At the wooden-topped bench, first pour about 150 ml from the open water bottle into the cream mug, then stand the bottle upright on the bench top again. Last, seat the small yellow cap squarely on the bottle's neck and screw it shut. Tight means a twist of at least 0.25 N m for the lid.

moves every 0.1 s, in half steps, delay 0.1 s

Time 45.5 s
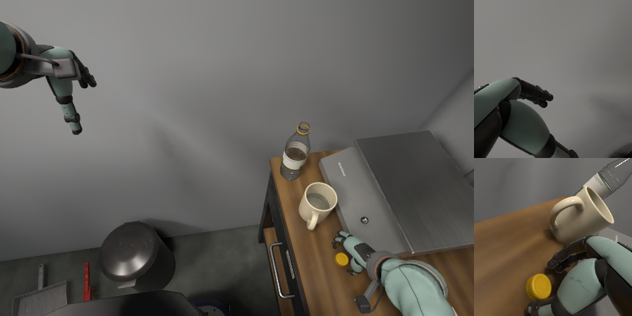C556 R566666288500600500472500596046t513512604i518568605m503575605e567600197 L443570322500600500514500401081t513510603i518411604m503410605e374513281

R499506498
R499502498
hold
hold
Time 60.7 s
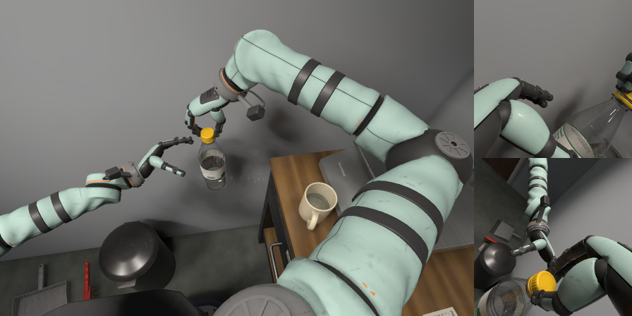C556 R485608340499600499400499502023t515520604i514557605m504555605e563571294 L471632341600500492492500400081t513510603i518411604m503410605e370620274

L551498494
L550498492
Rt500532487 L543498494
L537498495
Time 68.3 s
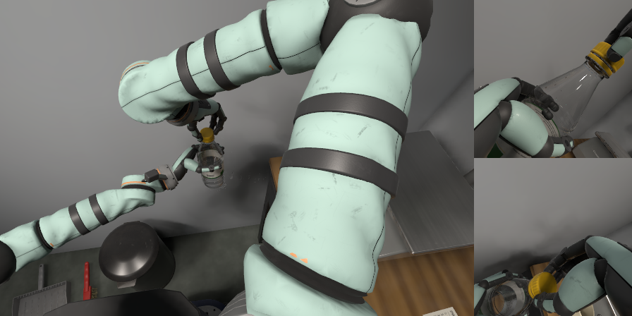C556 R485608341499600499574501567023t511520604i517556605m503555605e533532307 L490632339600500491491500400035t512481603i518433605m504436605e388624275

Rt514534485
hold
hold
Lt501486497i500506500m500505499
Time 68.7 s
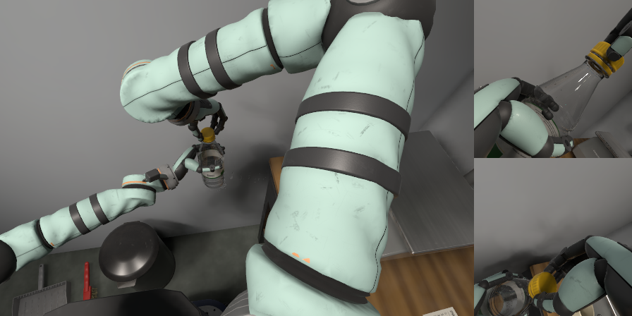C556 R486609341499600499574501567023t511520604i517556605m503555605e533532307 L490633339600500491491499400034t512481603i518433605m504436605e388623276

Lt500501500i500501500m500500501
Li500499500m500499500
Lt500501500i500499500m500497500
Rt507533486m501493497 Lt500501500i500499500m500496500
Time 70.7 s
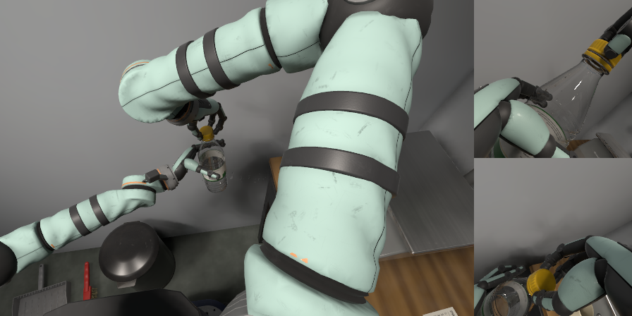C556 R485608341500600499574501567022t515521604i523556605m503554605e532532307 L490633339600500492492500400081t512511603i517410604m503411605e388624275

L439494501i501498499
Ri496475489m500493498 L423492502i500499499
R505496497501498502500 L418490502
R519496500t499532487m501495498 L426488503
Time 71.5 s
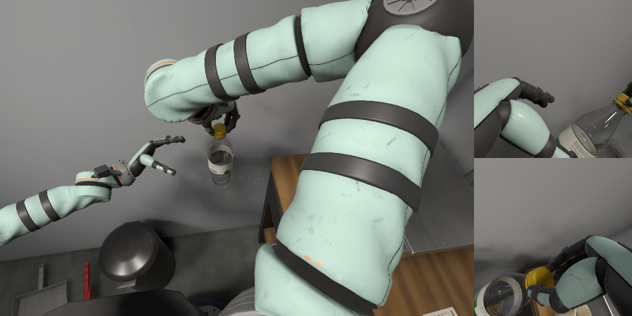C556 R495609343499600501572500570021t521521604i518558605m503552605e541533304 L463630341600500493493500400081t512511603i518414605m504411605e365618274

R587498513504492502500
R592498514504490502500
R594498513504490502500t504530488m500491496
R590498511506492501500t510530488i490477489m500490496
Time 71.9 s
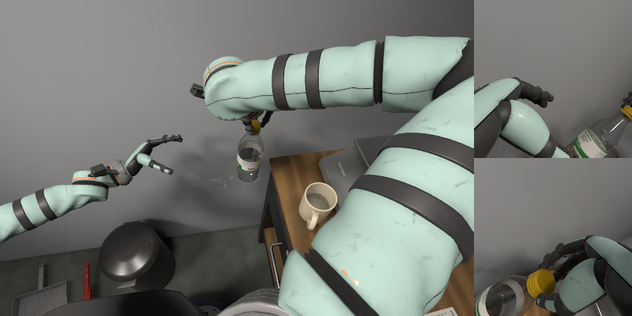C556 R514609346497600503566500575019t507522603i527554605m504555606e558538293 L463630341600500493493500400081t512511603i518412605m504411605e363617275

R583500511504492500500
R575500509503494501500t513530488i491476488
R565500508503496501500
R556500507503496501500t511532487i495476489
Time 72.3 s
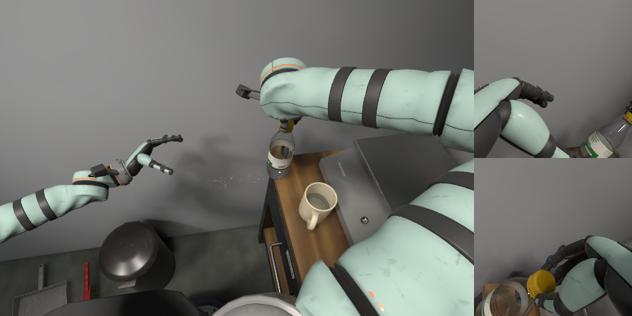C556 R533610349495600505562499578022t512520604i520556605m503554605e570542280 L463630341600500493493500400081t512511603i518412605m503411605e363617275

R548500505
R540500503501498502500t501532487i500477491m501495498
R526504500t495531487i503478491
R512510500t491530487
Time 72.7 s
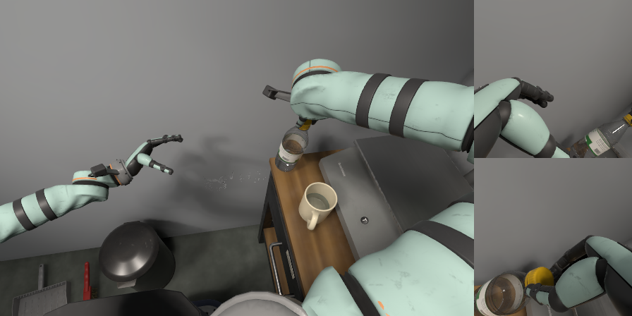C556 R543612350494600506561499579019t525522604i512557605m503550604e574543273 L463630341600500493493500400081t512511603i518412605m503411605e363617275

R502510499
Rt490529488
hold
Rt490528488i505475490m502494497
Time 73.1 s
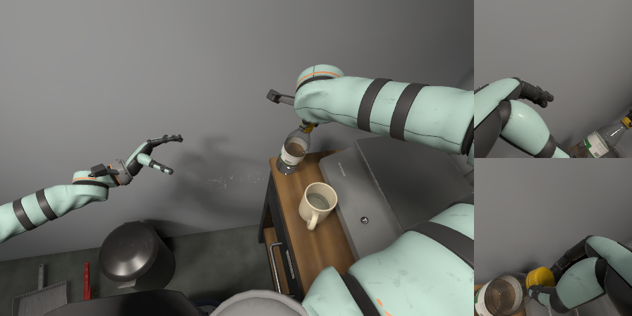C556 R544614351494600505561499579020t521522604i512558605m502552605e574544273 L463630341600500493493500400081t512511603i518412605m503411605e363617275

hold
R498494497499500498500
R498496497496500493500t504529489i492477490m500490496
R496498498492500488500t513527490m500489496
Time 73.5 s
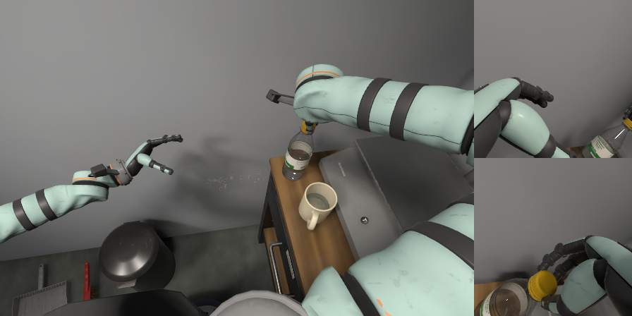C556 R544614350497600504561499580016t501524602i527550603m504555605e574544274 L463630341600500493493500400081t512511603i518412605m503411605e363617275

R496500498490500488500t517527490m500488495
R496498498491500489500t518528490i491480490
R498498497494500490500
R498500497496500493500t516530488i492477489m500490496
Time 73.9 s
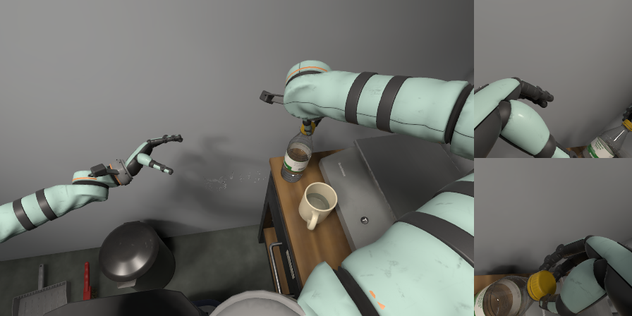C556 R544615350504600498560499580020t506521604i523554605m504554605e572544277 L463630341600500493493500400081t512511603i518412605m504411605e363617275

R498502497i496477489m500492497
R498504497
R498502497
R498500497t500532487i499476490m501496498
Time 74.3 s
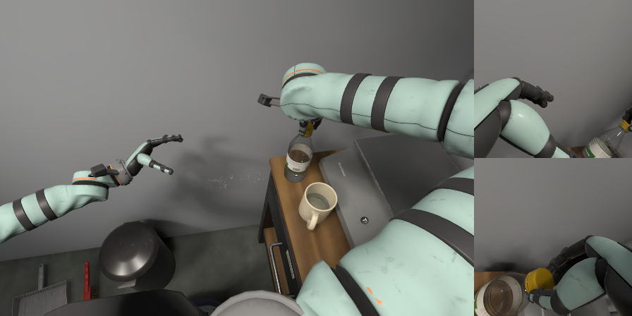C556 R544617350506600496560499580021t520520604i516557605m504551604e571544279 L463630341600500493493500400081t512511603i518412605m503411605e363617275

R498498497
R498498497t496531487i502476490
R499498498
Rt494531488
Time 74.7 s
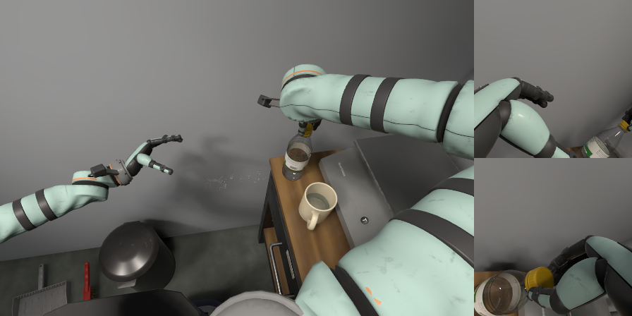C556 R544617350506600497561499580021t517521604i523557605m504552605e571544279 L463630341600500493493500400081t512511603i518412605m503411605e363617275

Rt499531488i494474488
Rt505530488i492474488m500493497
R498498497t506515496i494486495m500495498
Rt504500500i504498500m500499500
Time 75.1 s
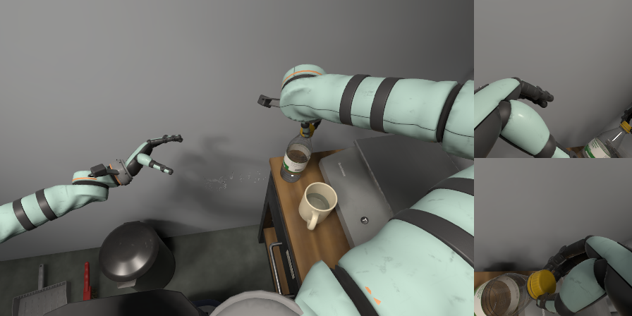C556 R544617350506600497560499580022t508521604i518556605m504554605e571544279 L463630341600500493493500400081t512511603i518412605m503411605e363617275

R499496498t502500500i507500500m501500500
Rt501500500i504502500m501502500
Rt500500499i502502500m500502500
Rt500499500i501503500m500504500
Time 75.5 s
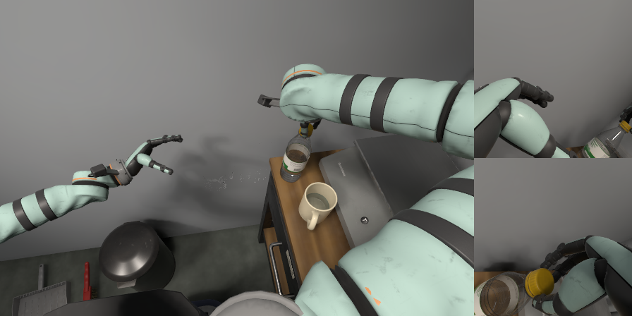C556 R544617350506600497561499580026t511518604i525558605m505555605e571544279 L463630341600500493493500400081t512511603i518412605m503411605e363617275

R498488497t501493500i498509500m499509500
R498472497t501489500i497513500m499514500
R494458494i495510500
R486450490t501495500i496504500
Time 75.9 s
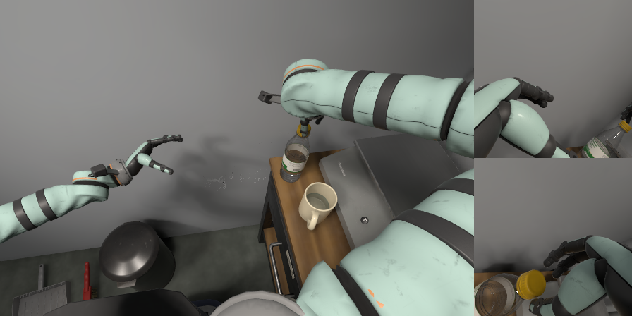C556 R544614350506600497561499580044t512511604i523568605m504566605e572544278 L463630341600500493493500400081t512511603i518412605m503411605e363617275

R476450485i496501500
R467456478e494482499
R460462475i498500500e491480504
R457470473
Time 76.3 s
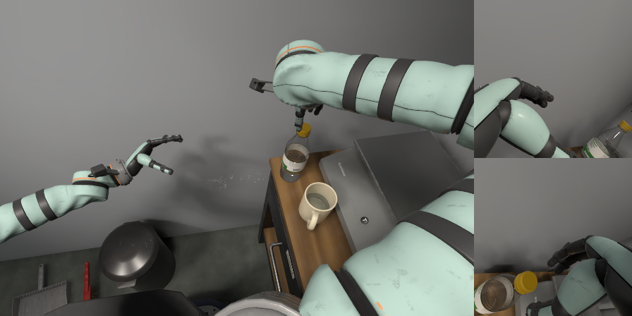C556 R539604347506600497560499580050t512508604i519571605m504570605e572540276 L463630341600500493493500400081t512511603i518412605m504411605e363617275

R458478472
R463480476
R471484481
R476488485
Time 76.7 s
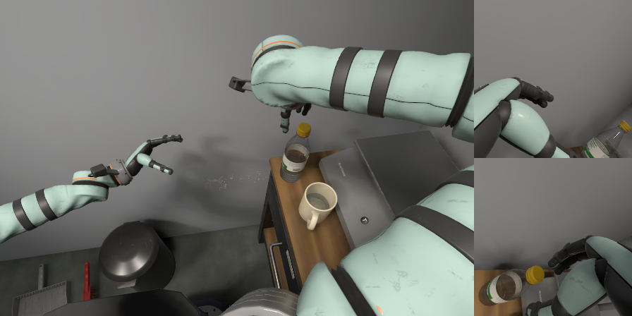C556 R530600342506600497561499580050t513508604i518571605m504570605e570538278 L463630341600500493493500400081t512511603i518412605m504411605e363617275

R484490489
hold
hold
R498496497
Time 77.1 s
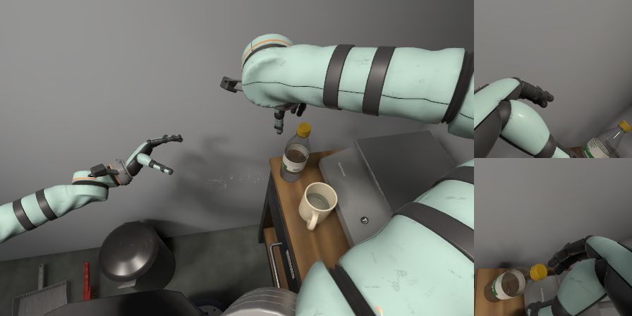C556 R528599340506600497560499580050t513508604i518571605m504570605e569537279 L463630341600500493493500400081t512511603i518412605m503411605e363617275

hold
hold
hold
hold
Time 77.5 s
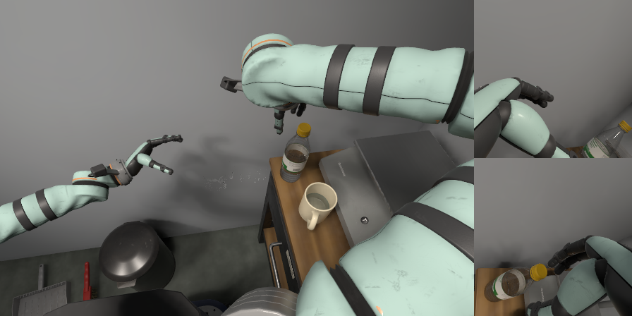C556 R528599340506600497560499580050t513508604i518571605m504570605e569537279 L463630341600500493493500400081t512511603i518412605m504411605e363617275

hold
hold
hold
hold
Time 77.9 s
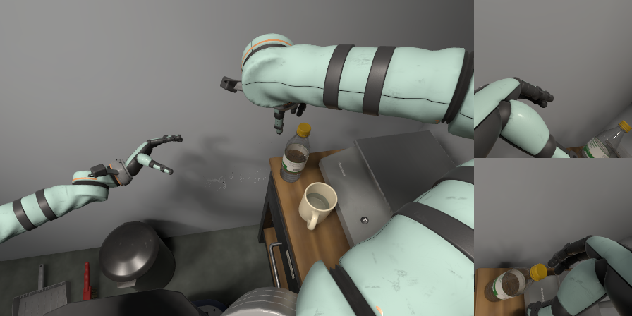C556 R528599340506600496560499580050t513508604i518571605m504570605e569537279 L463630341600500493493500400081t512511603i518412605m503411605e363617275

hold
hold
hold
hold
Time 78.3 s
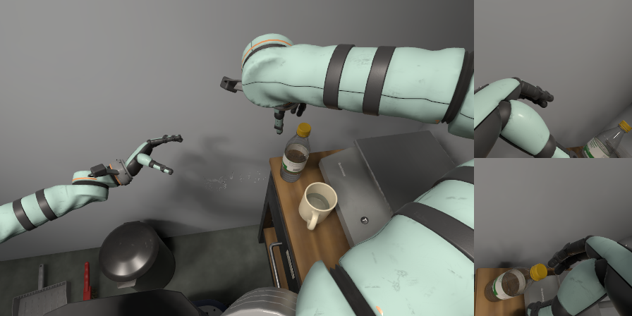C556 R528599340506600496561499580050t513508604i518571605m504570605e569537279 L463630341600500493493500400081t512511603i518412605m504411605e363617275

hold
hold
hold
hold
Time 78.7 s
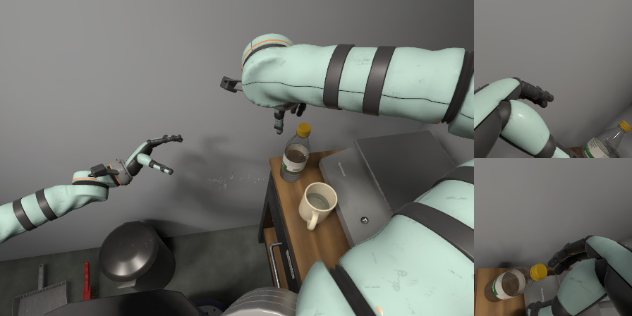C556 R528599340506600496561499580050t513508604i518571605m504570605e569537279 L463630341600500493493500400081t512511603i518412605m504411605e363617275

done
